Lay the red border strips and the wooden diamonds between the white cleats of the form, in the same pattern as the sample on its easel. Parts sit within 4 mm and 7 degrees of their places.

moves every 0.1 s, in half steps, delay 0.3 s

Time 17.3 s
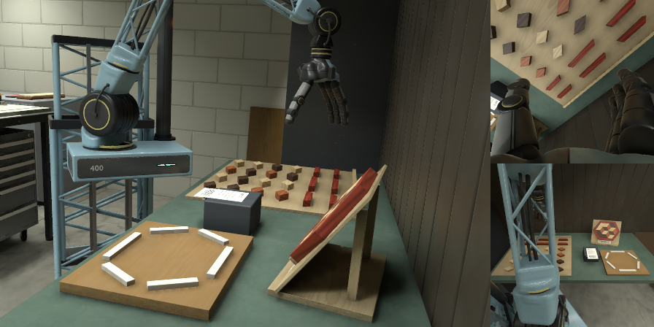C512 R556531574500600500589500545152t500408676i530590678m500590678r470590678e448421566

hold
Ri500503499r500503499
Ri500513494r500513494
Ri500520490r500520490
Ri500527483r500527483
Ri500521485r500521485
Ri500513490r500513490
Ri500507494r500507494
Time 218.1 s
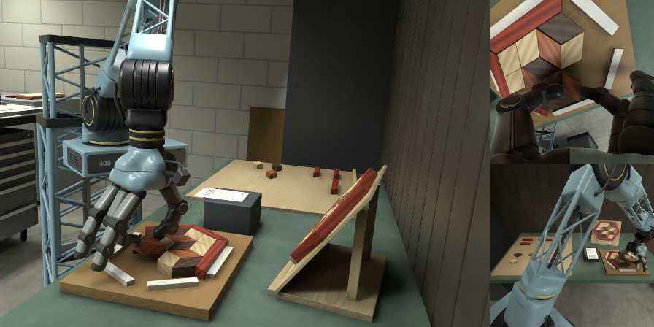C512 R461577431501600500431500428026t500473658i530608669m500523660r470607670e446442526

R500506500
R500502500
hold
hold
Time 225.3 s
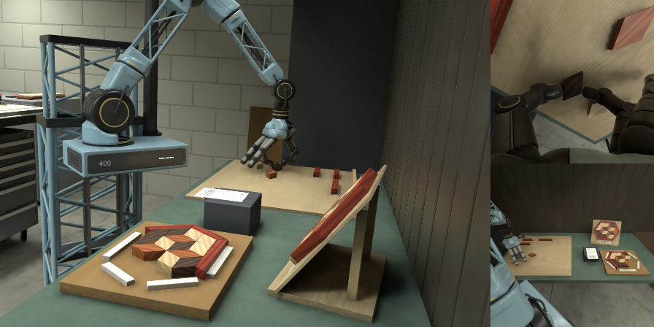C512 R535583637501600500409501459033t500471658i530624657m500527660r470625657e453431626

hold
Rm500495500
Rt500499500m500499500
Rt500500499i500496503m500497499r500496503
Ri500494505r500493506
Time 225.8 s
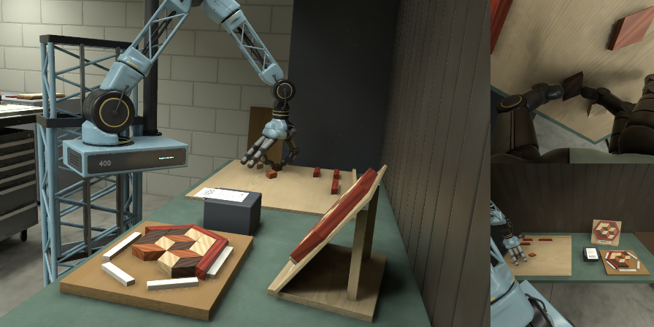C512 R535583637501600500409501459026t500474658i530624657m500524660r470625657e453432626

Rt500502499i500494505m500496499r500492506
Ri500494505r500493505
Ri500494505r500493505
Ri500493505r500495504
R500498500i500493505r500495503
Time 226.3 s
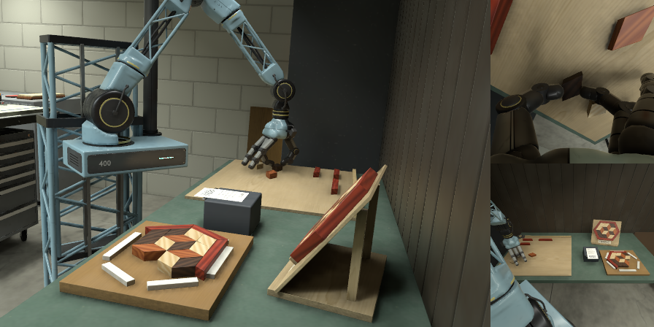C512 R535583637501600500409501459026t500473658i530619662m500523660r470617663e453431626

R500482500i500494504r500496503
R497462492
R488442464500502500500
R477438432
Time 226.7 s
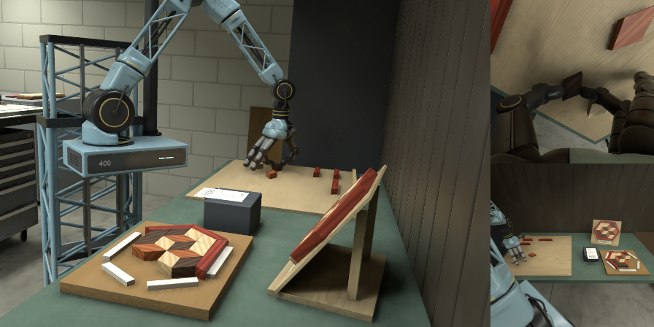C512 R535582637501600500409501459026t500473658i530610668m500523660r470610668e453431625

R469446402500504500500
R464460384499508502500
R461470376499510502500
R459478375499512502500
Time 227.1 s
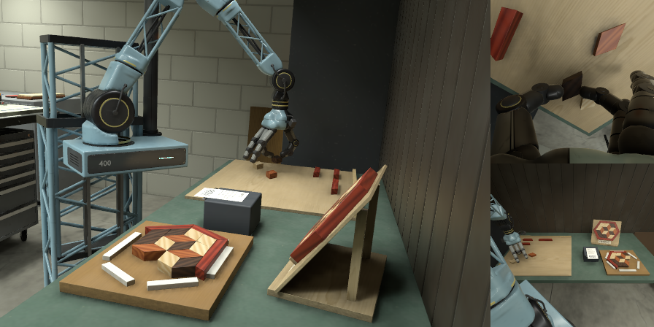C512 R532571627501600500408501460026t500473658i530608669m500523660r470609669e443424617

R458484372499514502500
R460488373499514502500
R461490371499512502500
R459490370497512501500
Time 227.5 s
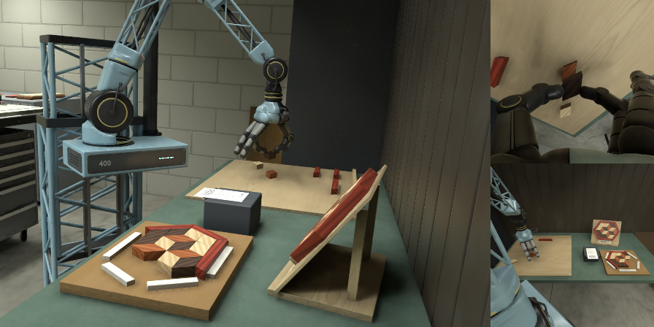C512 R523565602501600501406501467026t500473658i530608669m500523660r470609669e435418605

R459492370497512501500
R460494373499514502500
R460496373499514502500
R458498372497512501500
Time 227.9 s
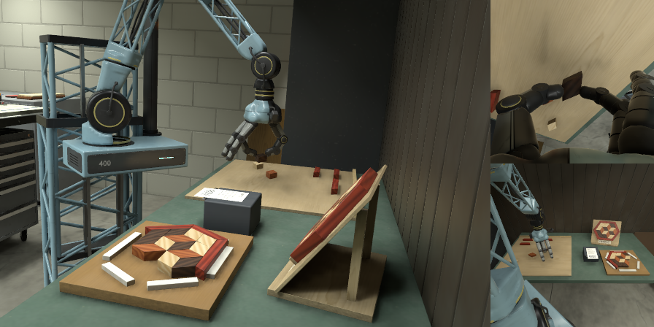C512 R514563575501600500403501476026t500473658i530608669m500523660r470609669e430416597

R458498372497512501500
R460498373497514501500
R461498371499514502500
R460500373500512500500
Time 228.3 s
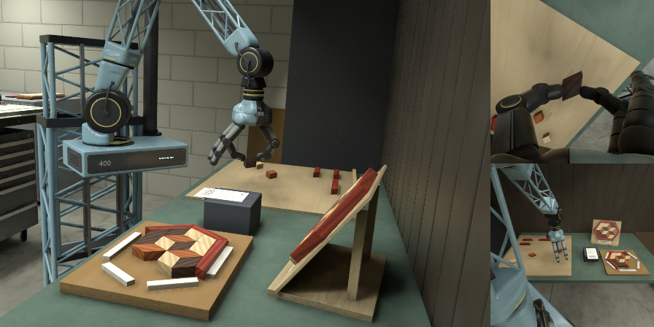C512 R506562551500600501401500484026t500473658i530608669m500523660r470609669e429416591

R461500371498512499500
R460500373497514501500
R460500373497514501500
R460502373497512501500e543522456
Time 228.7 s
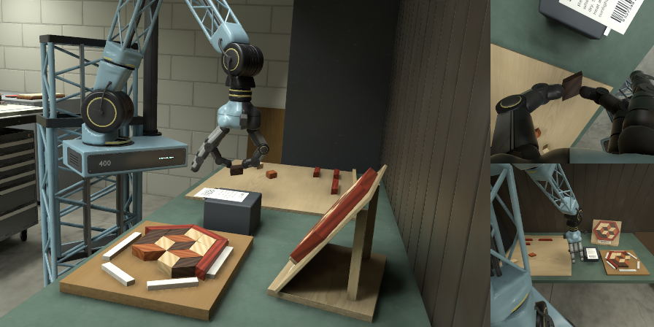C512 R497562524500600501400500493026t500473658i530608669m500523660r470609669e433417584

R458504372498512499500
R460504373498514499500
R459504370498514499500
R460504373497512501500
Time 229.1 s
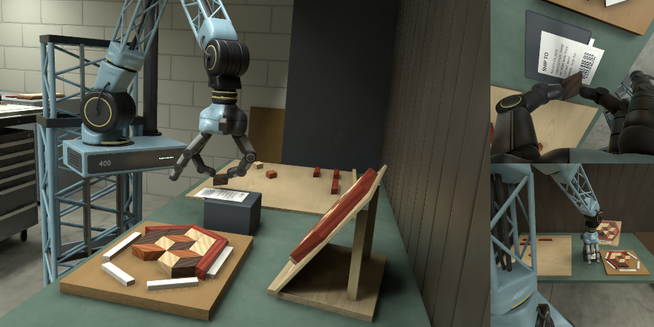C512 R488562498500600500400500503026t500473658i530608669m500523660r470609669e440421574

R460506373497512501500
R460508373500512500500
R460510373498512499500
R459512375498510499500
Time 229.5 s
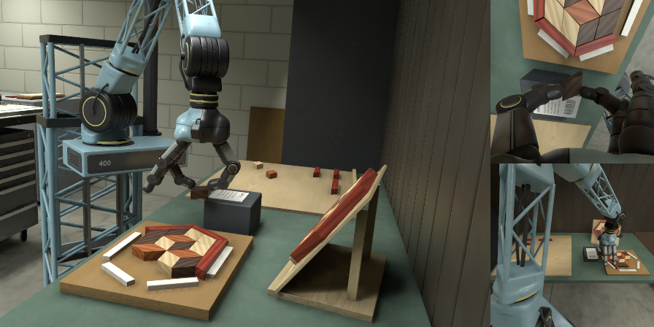C512 R478563468500600500401500513026t500473658i530608669m500523660r470609669e449429557

R461514380498508499500
R464518388498506499500
R470524409498504499500
R478528433
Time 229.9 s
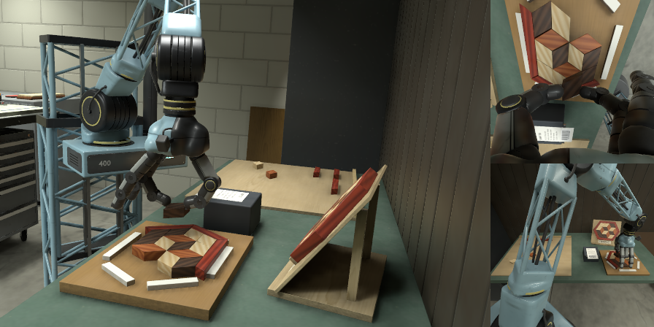C512 R469565441500600501402499521026t500473658i530608669m500523660r470609669e454440538

R489530462
R496526485
R499514497
hold
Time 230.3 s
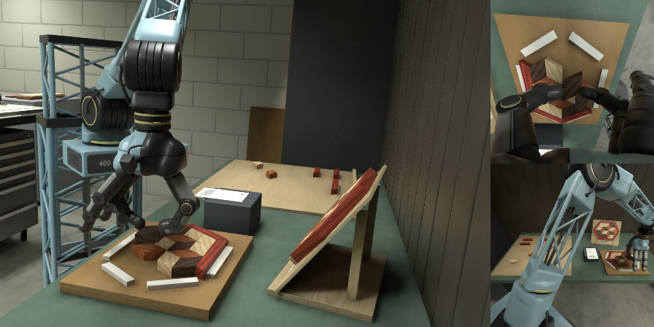C512 R463570425500600501403499523026t500473658i530608669m500522660r470609669e454447527

hold
hold
hold
hold
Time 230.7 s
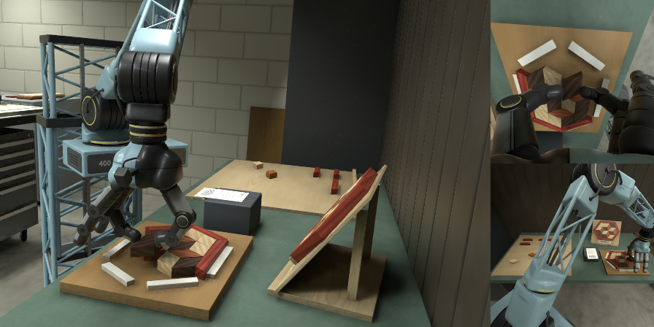C512 R462574422500600500403500523026t500473658i530608669m500523660r470609669e455449524

R499500502
hold
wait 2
R500502500
R503504499
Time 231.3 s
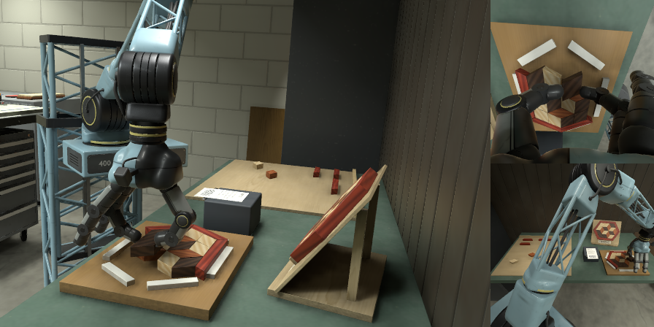C512 R462573423500600500403500523026t500473658i530608669m500523660r470609669e455449525

R503506499500502500500
R503506499
R500506500
R500508500
R502510501
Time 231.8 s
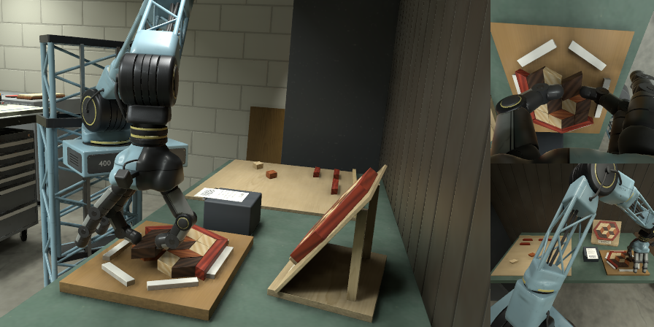C512 R463575423500600500403500524026t500473658i530608669m500523660r470609669e455450524

R504512502
R503510504
R503510504
R501508503
